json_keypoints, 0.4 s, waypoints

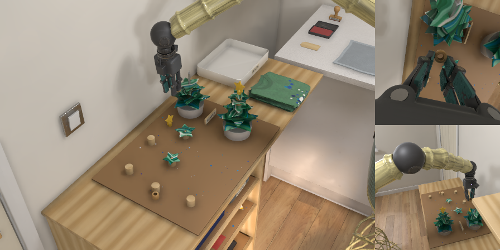R 910 -24 194, 0 -13 -99, -100 3 -1, 23. Camera 98 1034 1151, 44 -62 -65, -83 -56 -3
{"arm": {"points": [909.8, -9.2, 312.8, 931.7, -25.1, 193.9, 888.7, -23.9, 193.6]}}

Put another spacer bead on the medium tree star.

{"arm": {"points": [901.5, -97.0, 355.4, 923.8, -107.5, 236.4, 887.1, -117.0, 236.4]}}
